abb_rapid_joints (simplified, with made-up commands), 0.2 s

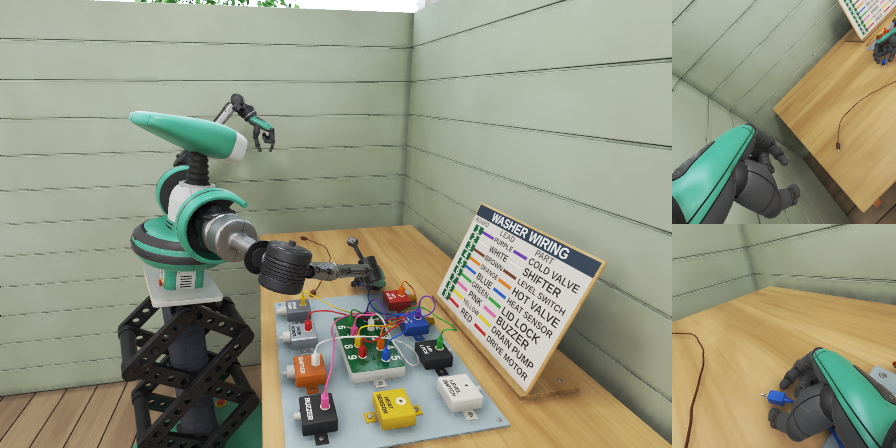R joints 103 83 -115 107 139 -28 -10, 487 -240 14, -12 69 -71, 98 18 1, 16, tips 15 26 124, 15 69 125, 7 44 74, -10 40 66, -21 39 60. L joints 135 78 -76 91 109 -101 -8, 423 386 380, 0 -1 -100, -85 52 0, 16, tips 15 -25 124, 16 -68 125, 7 -43 74, -10 -40 65, -21 -39 60. Torso joints 205. Base. Camera -155 -1183 594, 48 82 -32, 86 -51 0
T_ROB_R: MoveAbsJ [103.3,83.1,-115.0,107.3,138.9,-28.3,-10.2], v10, fine, tool0;
T_ROB_R: g_MoveTo 15.6;
T_ROB_R: Set_thumb [15.4,25.6,124.2];
T_ROB_R: Set_index [15.4,68.5,125.3];
T_ROB_R: Set_middle [6.7,43.9,73.9];
T_ROB_R: Set_ring [-10.0,40.2,65.9];
T_ROB_R: Set_little [-21.0,39.5,59.7];
T_ROB_L: MoveAbsJ [134.9,77.7,-75.9,91.1,109.4,-101.2,-7.8], v10, fine, tool0;
T_ROB_L: g_MoveTo 15.8;
T_ROB_L: Set_thumb [15.2,-25.1,124.1];
T_ROB_L: Set_index [15.5,-68.3,125.1];
T_ROB_L: Set_middle [6.5,-43.4,73.9];
T_ROB_L: Set_ring [-9.5,-40.2,65.5];
T_ROB_L: Set_little [-21.4,-38.9,59.9];
Set_torso [205.0];
Set_base [0.0,0.0,0.0];

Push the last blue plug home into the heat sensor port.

T_ROB_R: MoveAbsJ [103.1,83.0,-115.0,107.4,138.8,-28.0,-10.1], v10, fine, tool0;
T_ROB_R: g_MoveTo 14.5;
T_ROB_R: Set_thumb [15.0,27.9,124.1];
T_ROB_R: Set_index [14.9,66.3,125.2];
T_ROB_R: Set_middle [6.6,44.0,74.1];
T_ROB_R: Set_ring [-10.0,40.2,65.5];
T_ROB_R: Set_little [-20.7,39.5,59.8];
T_ROB_L: g_MoveTo 15.4;
T_ROB_L: Set_thumb [15.7,-25.9,124.4];
T_ROB_L: Set_index [15.2,-68.8,125.1];
T_ROB_L: Set_ring [-9.5,-40.2,65.2];
T_ROB_L: Set_little [-21.2,-38.9,60.0];
Set_base [0.0,0.1,0.0];
